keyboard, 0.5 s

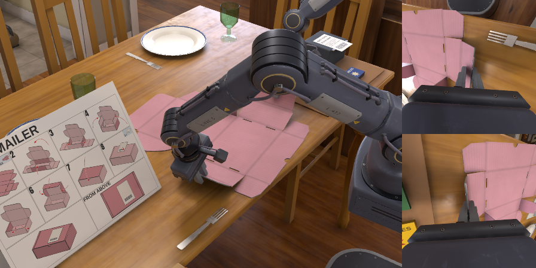R 234 878 1397, -22 91 -35, -48 -42 -77, 2. L 1 880 1020, 22 91 35, -48 41 -77, 13. Base. Camera 941, 0 59 80, 100 0 0

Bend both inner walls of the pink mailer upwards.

R> r4 x2 L> r3 w1 x12
